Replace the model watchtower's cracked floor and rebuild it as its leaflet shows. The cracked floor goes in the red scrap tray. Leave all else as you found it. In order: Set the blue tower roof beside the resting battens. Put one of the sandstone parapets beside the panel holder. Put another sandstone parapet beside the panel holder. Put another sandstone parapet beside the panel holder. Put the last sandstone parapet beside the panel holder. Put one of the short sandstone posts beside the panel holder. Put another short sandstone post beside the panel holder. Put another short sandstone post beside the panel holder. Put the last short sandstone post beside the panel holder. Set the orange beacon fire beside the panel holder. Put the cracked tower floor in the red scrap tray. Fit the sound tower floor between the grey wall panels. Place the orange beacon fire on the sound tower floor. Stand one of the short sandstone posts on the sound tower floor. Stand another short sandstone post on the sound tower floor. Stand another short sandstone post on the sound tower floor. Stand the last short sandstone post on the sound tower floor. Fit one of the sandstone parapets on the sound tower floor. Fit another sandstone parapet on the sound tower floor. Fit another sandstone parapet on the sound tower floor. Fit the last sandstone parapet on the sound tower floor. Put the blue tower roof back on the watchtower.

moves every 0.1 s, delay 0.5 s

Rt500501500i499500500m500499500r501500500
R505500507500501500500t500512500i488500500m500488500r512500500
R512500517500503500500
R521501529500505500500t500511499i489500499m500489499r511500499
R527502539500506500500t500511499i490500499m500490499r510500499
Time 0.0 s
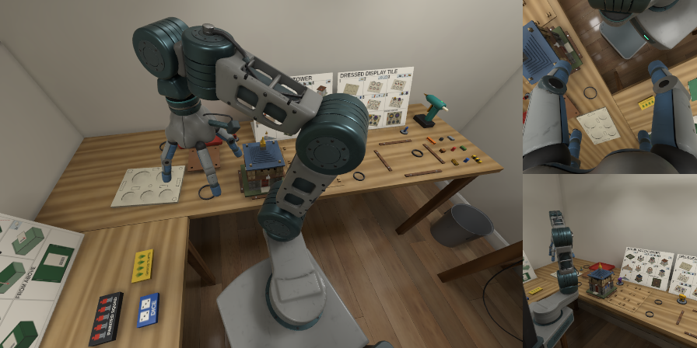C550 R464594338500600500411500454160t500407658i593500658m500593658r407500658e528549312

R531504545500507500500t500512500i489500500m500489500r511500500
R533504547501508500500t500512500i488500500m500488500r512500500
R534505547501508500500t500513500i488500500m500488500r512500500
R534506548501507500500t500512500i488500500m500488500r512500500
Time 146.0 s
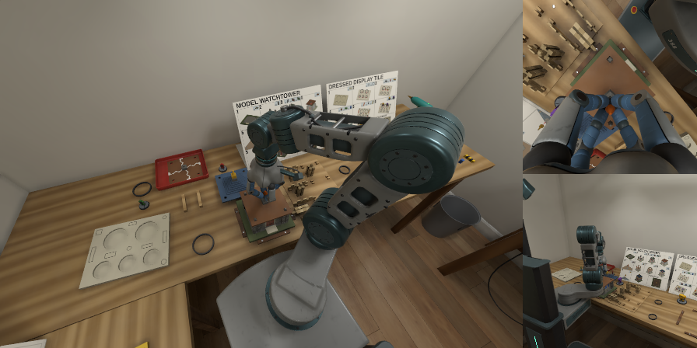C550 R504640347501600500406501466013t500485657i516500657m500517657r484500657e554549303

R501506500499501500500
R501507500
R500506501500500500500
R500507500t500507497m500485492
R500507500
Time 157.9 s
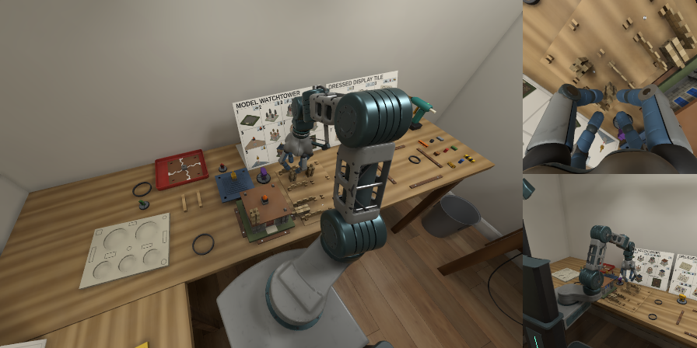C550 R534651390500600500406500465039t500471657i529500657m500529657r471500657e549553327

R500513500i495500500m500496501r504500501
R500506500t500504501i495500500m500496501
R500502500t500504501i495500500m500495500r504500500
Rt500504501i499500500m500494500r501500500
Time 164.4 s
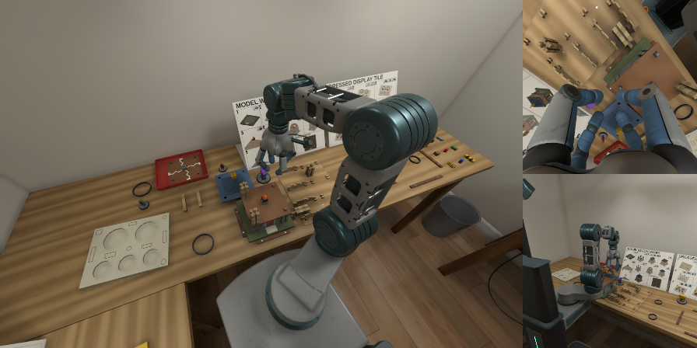C550 R515632373500600499406499466038t500472657i528500657m500529658r472500657e547548312

R542520527
R537521523
R524519515
R511515507
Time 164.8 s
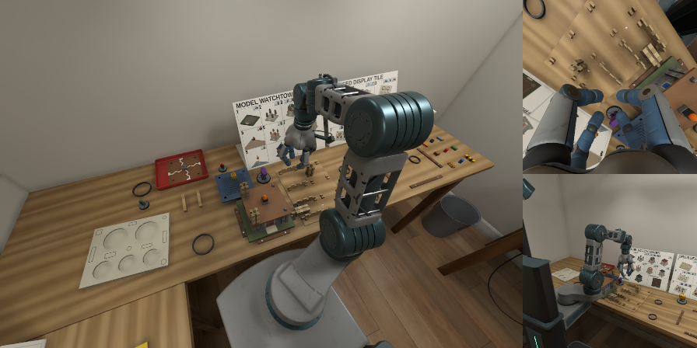C550 R536639385499600499406499467038t500472657i528500657m500529658r472500657e550550318

R502509503
R500504501
hold
R499500500
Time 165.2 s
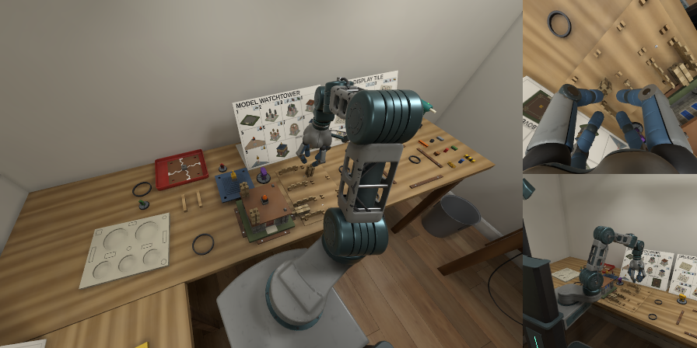C550 R553647395499600499406499467038t500472657i528500657m500529658r472500657e554553329

hold
hold
R499508500
R499516500500501500500t500504501i495500500m500495500r505500500
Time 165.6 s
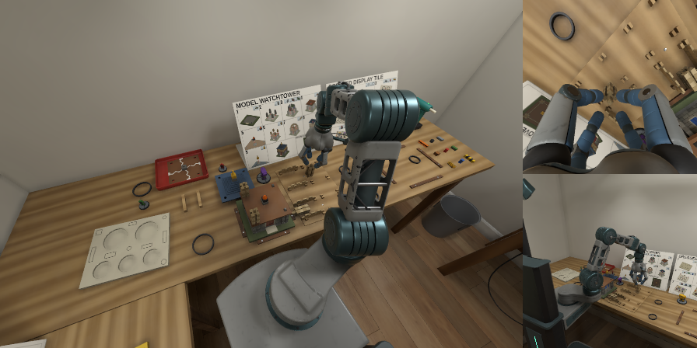C550 R554651397499600500406499467038t500472657i528500657m500529658r472500657e555555331

R499522500
R500523499t500505500i495500500m500494500r505500500
R500519499t500506500i495500500m500494500r505500500e502506506
R500513500t500506500i495500500m500494500r505500500e502505504
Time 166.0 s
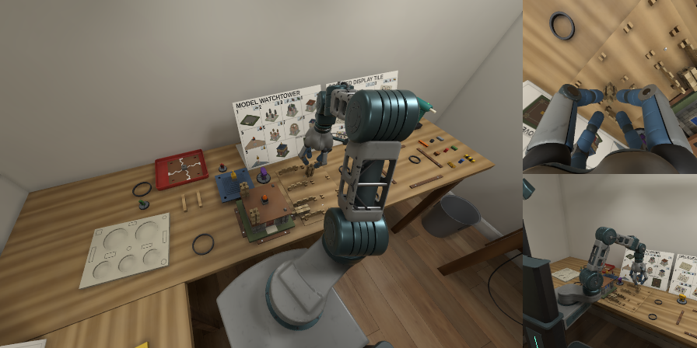C550 R554651397500600500406500467038t500472657i528500657m500529658r472500657e555555331

R500507500t500505500i495500500m500494500r505500500e501503502
Rt500502499i499500499m500498499r501500499e501501500
Rt500506497i492500496m500491495r507500496
Rt500510495i485500493m500484492r514500493
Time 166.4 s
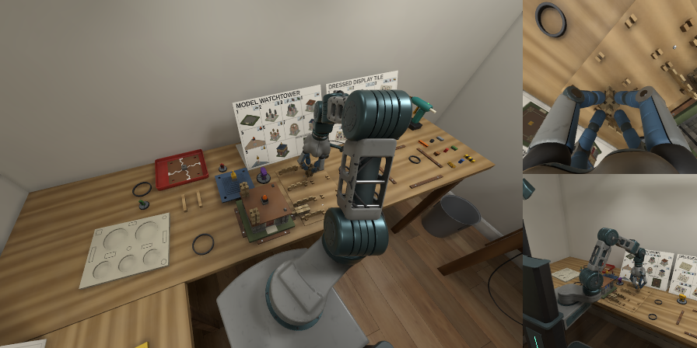C550 R554660397500600500405500468028t500477658i523500657m500523658r476500657e555557335

Rt500513494i482500491m500480490r518500491
Rt500512494
R500499500
R499493500
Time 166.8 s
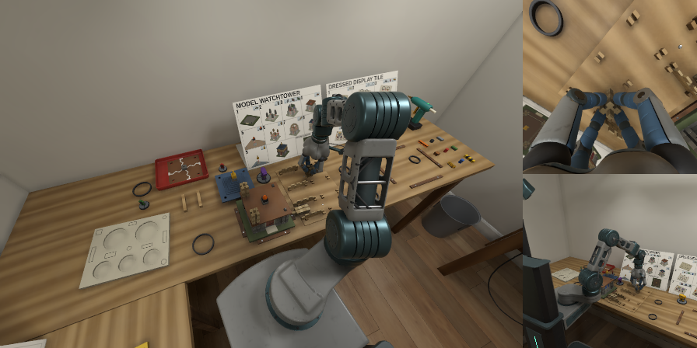C550 R554662397500600500405500468022t500480658i521500658m500521658r479500658e555558336

R497485498
R489478492
R480475485
R472474480500499499500
R467475475
R465476473
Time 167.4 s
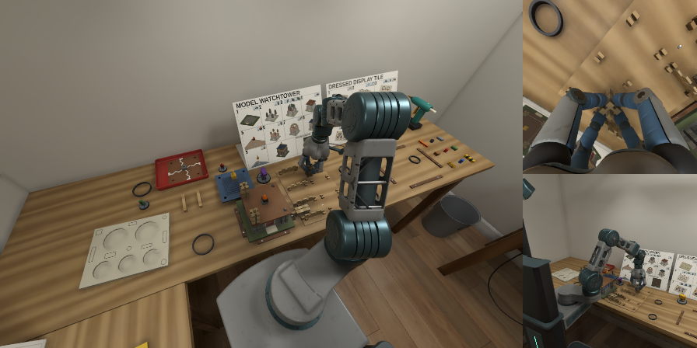C550 R554662396500600500405500468020t500481657i520500657m500520657r480500657e555558335

R464476473
R463478473
R462479472
R462481472
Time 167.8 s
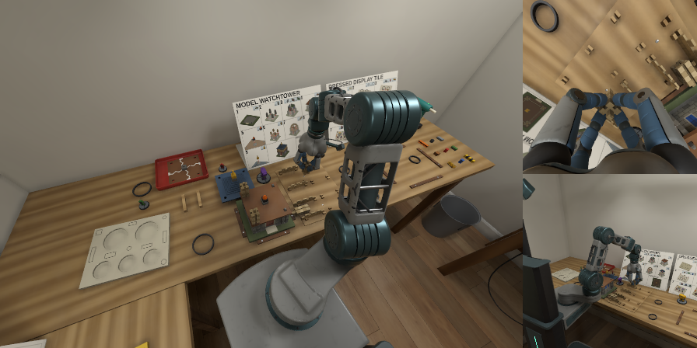C550 R547652391500600500405500467020t500481657i520500657m500520657r481500657e553553327

R462483472
R466488475
R472494480499499501500
R483502488
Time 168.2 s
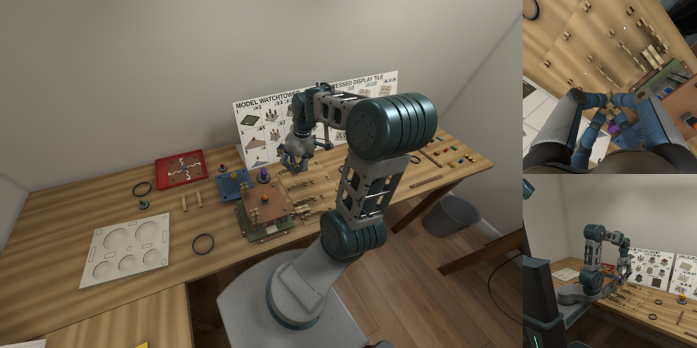C550 R531642380501600501406501467020t500481657i520500657m500520657r481500657e550549315

R492508494
R498507498
hold
hold
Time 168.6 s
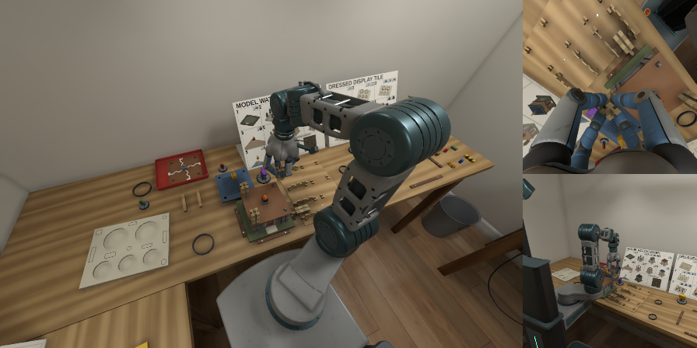C550 R516635368501600501406501467020t500481657i520500657m500520657r481500657e550548308

R500500501
hold
R500504500
R500507500
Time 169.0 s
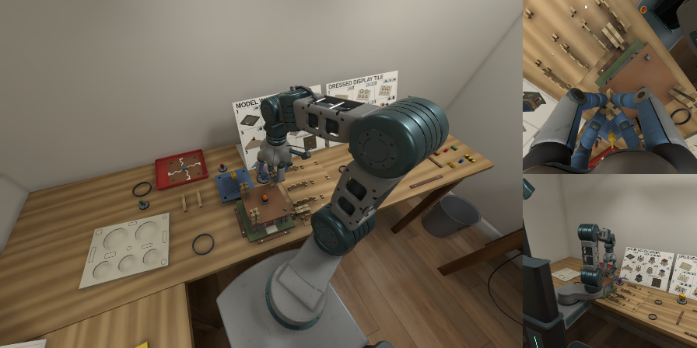C550 R511637365500600500406500466020t500481657i520500657m500520657r481500657e549548308

R500507500
R500506500
R500507500
R500507500
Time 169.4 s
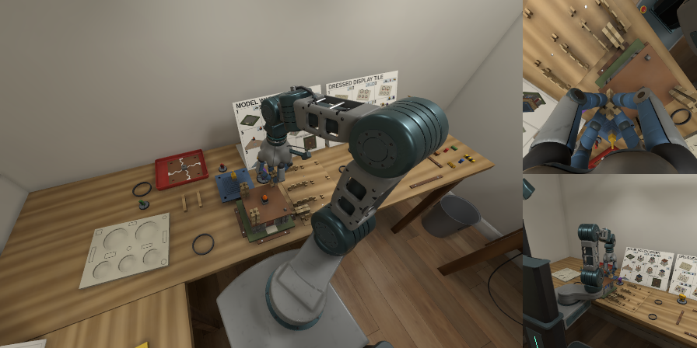C550 R511637365500600500406500466020t500481657i520500657m500520657r481500657e549548308

R500505500
hold
hold
Rt500509496i487500494m500486493r512500495
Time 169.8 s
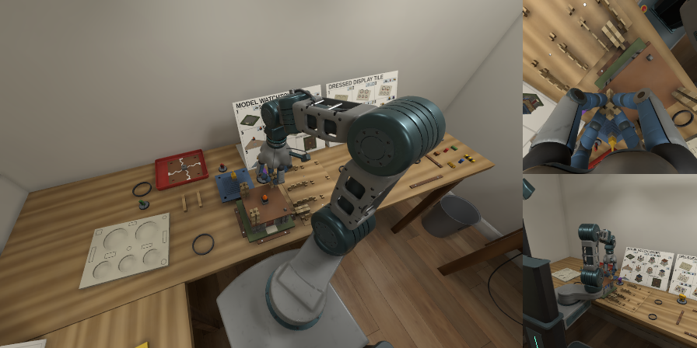C550 R511640365500600500406500466020t500481657i520500657m500520657r481500657e549548309

Rt500503499i496500498m500495498r504500498
Rt500499500i501500500m500501500r499500500
Rt500497500i503500500m500503500r497500500
Rt500495500i505500500m500505500r495500500
Rt500492500i508500500m500508500r491500500
Ri506500500m500506500r494500500
hold
Rt500499500
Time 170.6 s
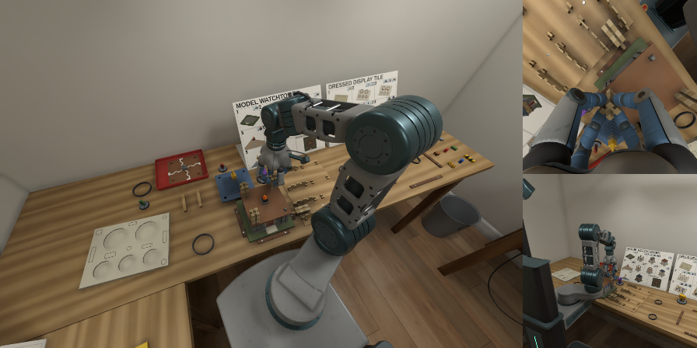C550 R511641365500600500406500466022t500480658i521500657m500521658r479500657e548548310

hold
hold
R500491500
R500482500t500506500i495500501m500493500r505500501
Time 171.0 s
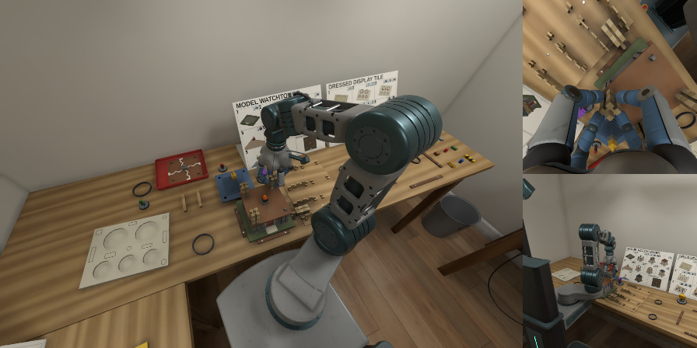C550 R511642365500600500406500466036t500472658i528500657m500528658r472500657e548548310

R500474500t500512500i489500500m500487500r511500500
R502473499500502500500t500512500i488500500m500487500r511500500
R508481496500506500500t500508500i488500500r512500500
R515493492499510499500t500504498i494500498m500494497r506500498
R523505487499514499500t500504500i496500500m500496500r504500500
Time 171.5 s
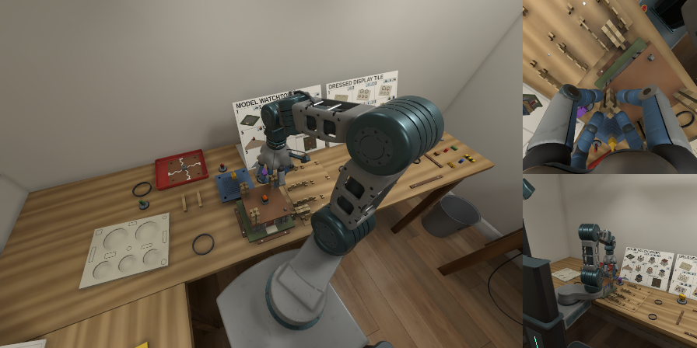C550 R511639365500600500406500466038t500471658i529500657m500529658r472500657e549548309

R527512485500516500500t500504499i495500498m500494498r504500498
R528517484500517500500t500507497i489500495m500489495r510500495
R527520485500518500500t500501499i498500499m500498499r502500499
R525522487500518500500t500501500i498500499m500498499r502500500
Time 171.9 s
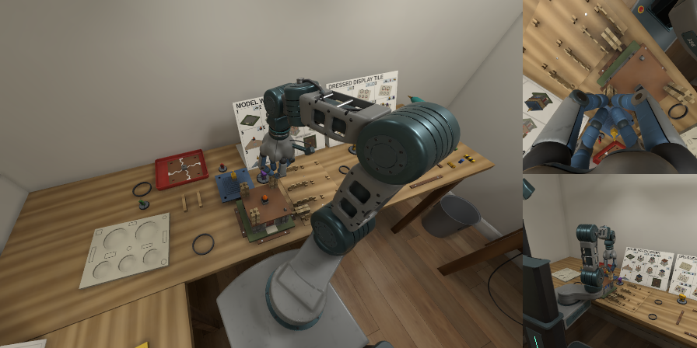C550 R514630364500600500404500472012t500484658i516500658m500516658r484500658e551548305

R524522487500518500500t500499501i501500500m500501500r499500501e509499490
R523524487500518500500t500501500i497500499m500497499r502500499
R522526487500518500500t500502499
R518528491500518500500t500506497i490500496m500491496r508500496
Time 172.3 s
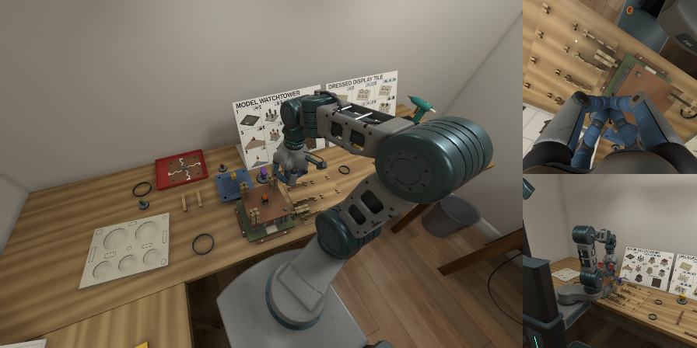C550 R525636358500600500400500495003t500489656i511500656m500511656r488500656e556549298

R514528493500516500500t500502499i496500499m500497499r503500499
R508524495500511500500t500498501i502500501m500502501r498500501e500499510
R503517498500506500500t500499501i501500501r499500501e501500510
R501509499500503500500
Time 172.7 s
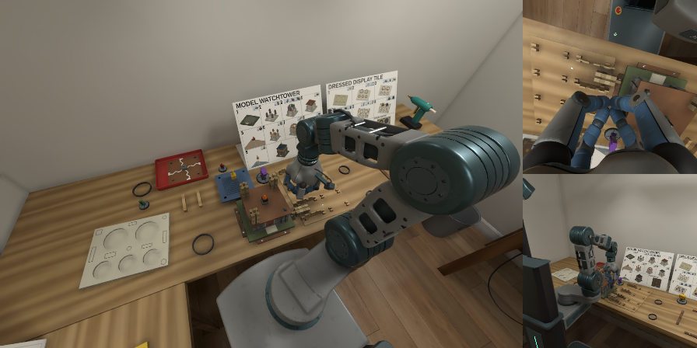C550 R535646352500600500402500522005t500488657i512500657m500512657r488500657e559548293

R499503501
R499501500
hold
hold
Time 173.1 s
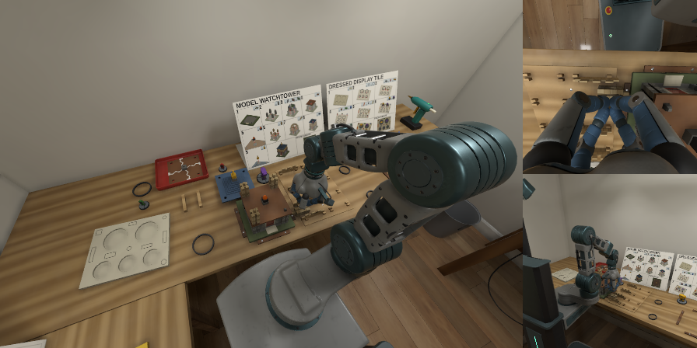C550 R540657349500600500409500541006t500487657i512500657m500512657r487500657e560548295

hold
R500507500
R500513500
R500514500
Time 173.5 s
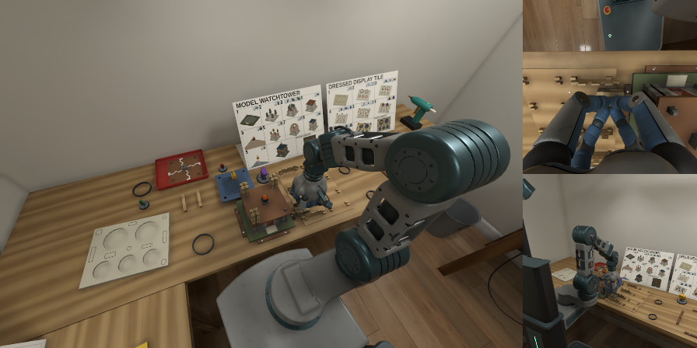C550 R540658349500600500410500543007t500487658i513500658m500513657r487500657e559548297

R501510500
R501507499
R500505500
R500503500
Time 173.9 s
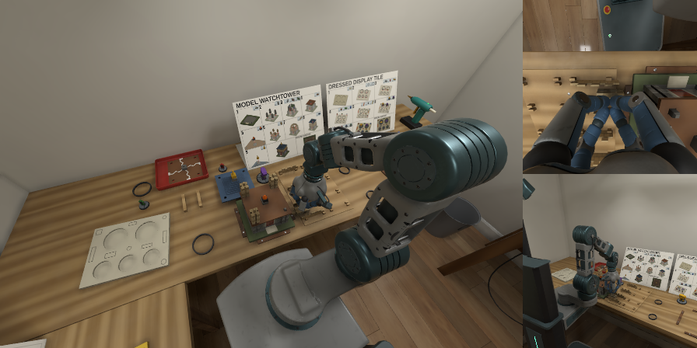C550 R540660349500600500410500543007t500487658i513500658m500513657r487500657e559548297

R501503500
R507503502r501500500
R514503505
R519503507m500499500e505505500
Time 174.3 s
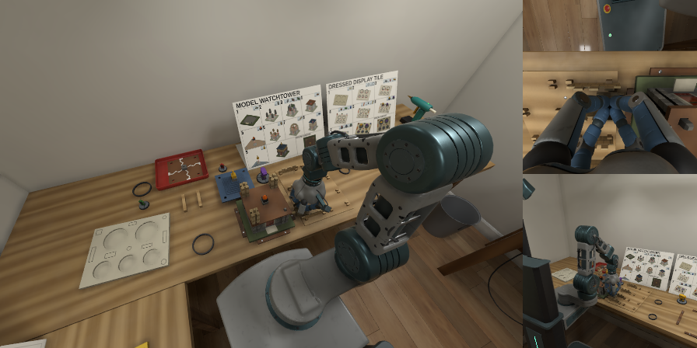C550 R540664349500600500409500542007t500487658i512500658m500513657r487500657e558549301

R519503507500499499500i501500500
R519503506
R519503507
R519503507
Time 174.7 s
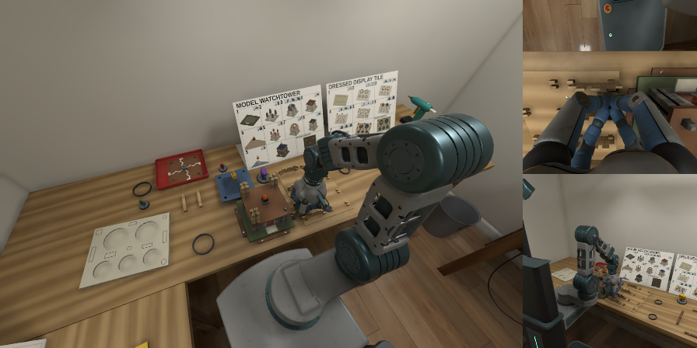C550 R542664350500600500409500542006t500488657i512500658m500513657r487500657e558549301

R520503506
R519503507t500499500
R519503506
R520503507
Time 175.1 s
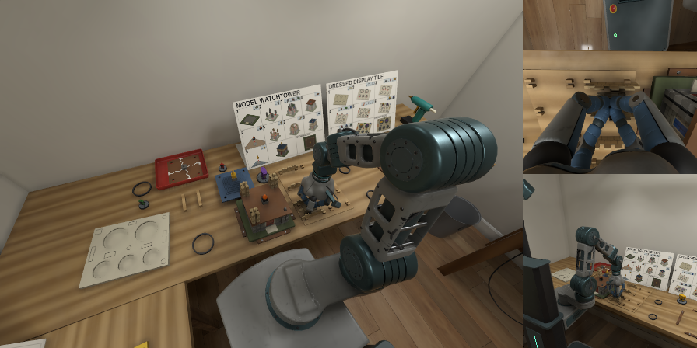C550 R549664353500600500409500541006t500488657i513500657m500512657r488500657e560550301

R520502507
R519502506
R519503506
R519502506500500500500m500500501
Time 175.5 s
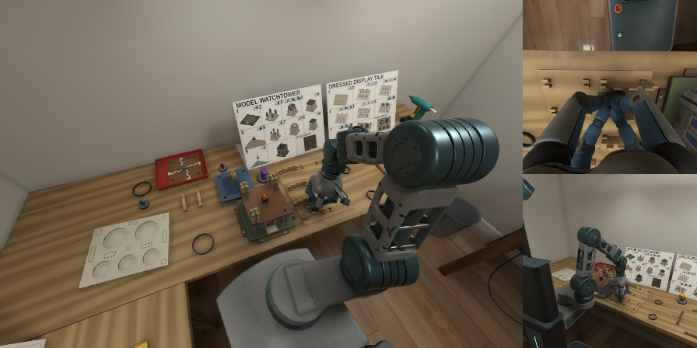C550 R556664355500600500409500541006t500488657i513500657m500512657r488500657e561550302

R519502507i499500500
R519502507
R519503507500500499500t500501500m500501500
R519503506
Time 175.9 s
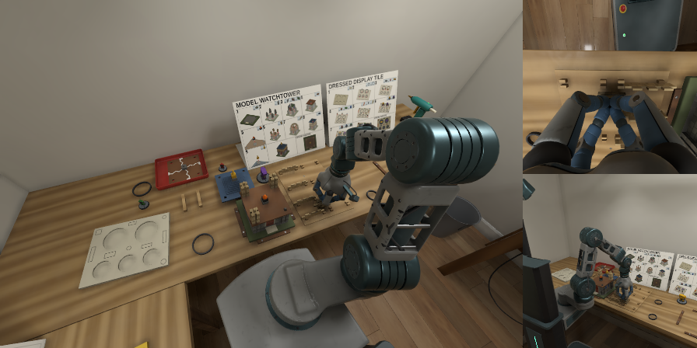C550 R564664358500600500409500541006t500487657i513500657m500512657r488500657e563551304

R519503507
R519502507
R519502507
R518502506e509506504
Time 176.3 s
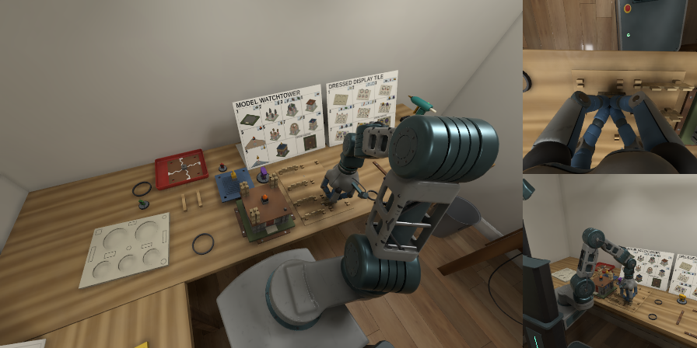C550 R571664361499600500409500541006t500487657i513500658m500512658r487500657e566552306

R516502505500499500500
R510502503
hold
R501497500
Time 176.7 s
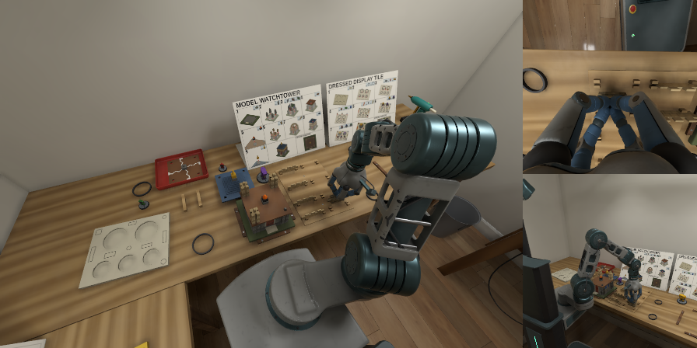C550 R579664364500600500409500541006t500488657i513500657m500513657r488500657e568553309

R500491499t500493500i506500500m500507500r493500500
R495487498t500482500i518500500m500518500r482500500
R489487497t500479500i521500500m500520500r479500500
R486491495
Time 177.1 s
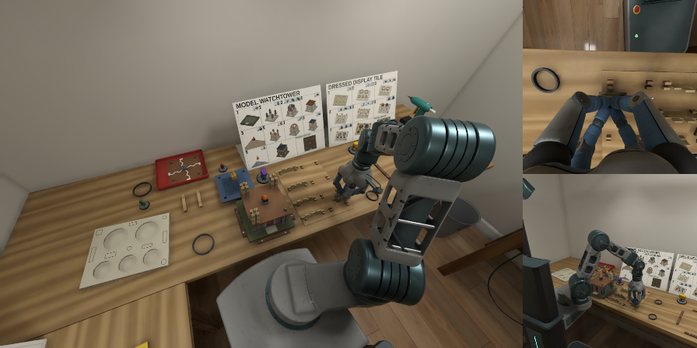C550 R584664365500600500408500540006t500488657i513500657m500513657r488500657e571555310

R485495494
R485498494
R486499495500500500500
hold
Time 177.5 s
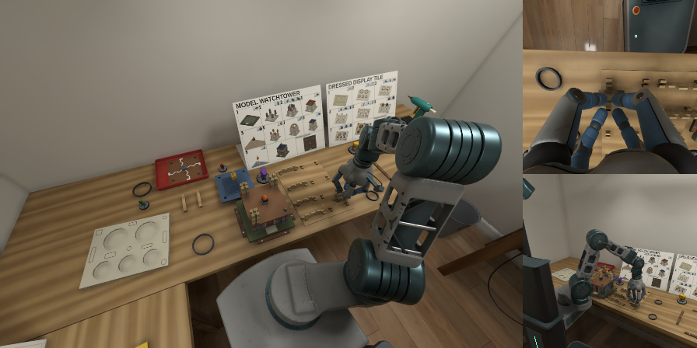C550 R583660365500600500408500540029t500476657i523500658m500523658r477500658e570554308

R497500499
hold
hold
hold
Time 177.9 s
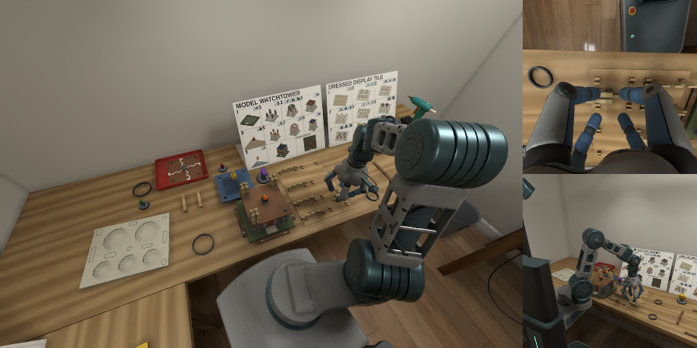C550 R577659362500600500408500540050t500465657i534500658m500534658r466500658e568552304

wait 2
R500509501500502500500
R500519502500504500500
R500524502
R499523500
R499516499
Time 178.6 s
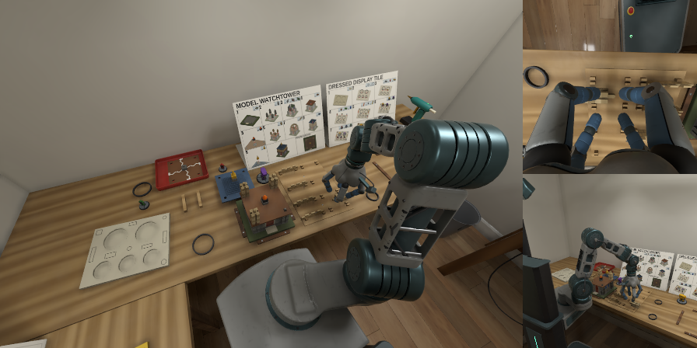C550 R575659362500600500408500540050t500465657i534500658m500534658r465500658e567552304

R500509500
hold
hold
Rt500504500i495500500m500495500r504500500
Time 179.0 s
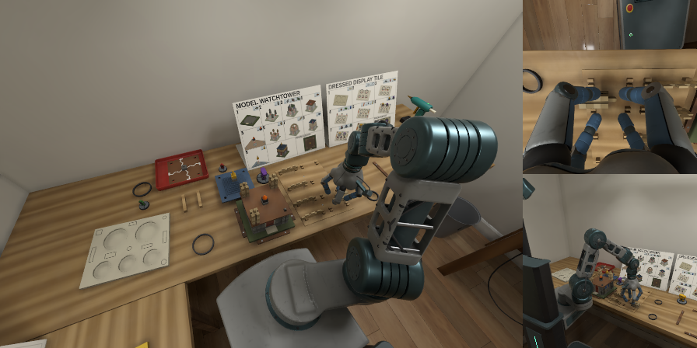C550 R575665363500600500410500543050t500465657i534500658m500534658r465500658e567553308

hold
Rt500504500i495500500m500495500r504500500
Rt500504500i495500500m500495500r504500500
Rt500499500i495500500m500495500r499500500
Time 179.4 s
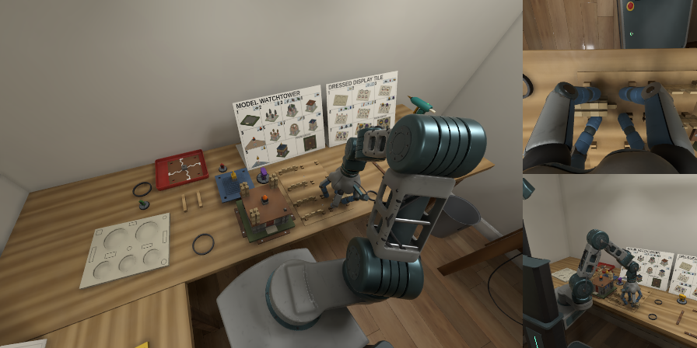C550 R575669363500600500410500543049t500466657i534500657m500534658r466500657e568555311

Ri495500500m500495500
Ri495500500m500495500
Ri495500500m500495500
Ri495500500m500495500
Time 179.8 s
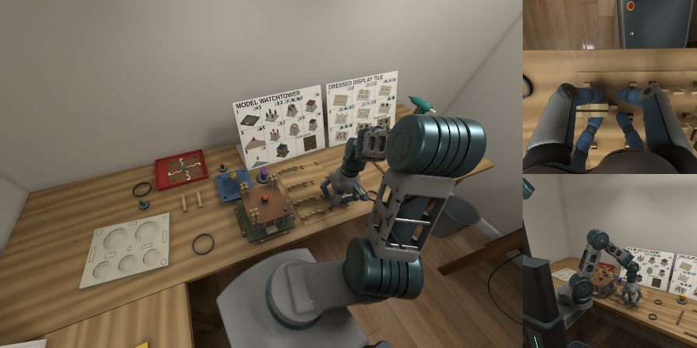C550 R575670363500600500410500543041t500470657i529500657m500529658r470500657e568555311

Ri495500500m500495500
Ri495500500m500495500
Ri495500500m500495500
Ri495500500m500494500
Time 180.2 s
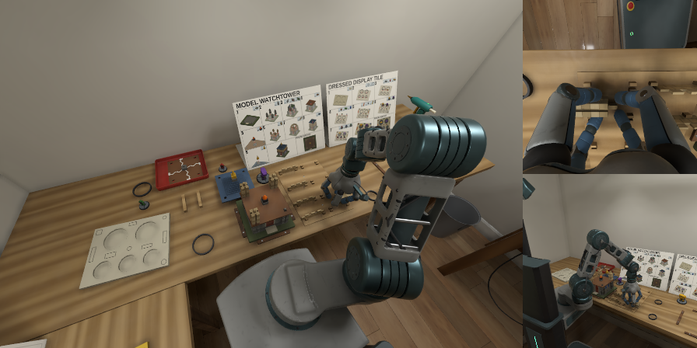C550 R575670362500600500410500543036t500468657i523500657m500523658r469500657e568555311

Rt500501500i498500499m500498499r502500500
Rt500504499i494500497m500494496r506500498
Rt500505498i492500495m500492495r508500497
hold
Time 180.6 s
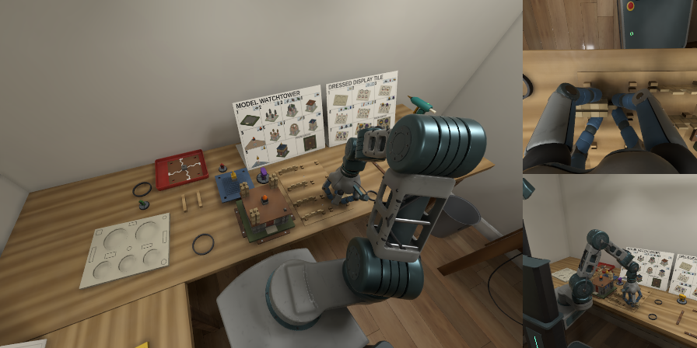C550 R575670362500600500410500543030t500468657i518500658m500518658r469500657e568555311

hold
hold
R500495500
R500489500
R500482500
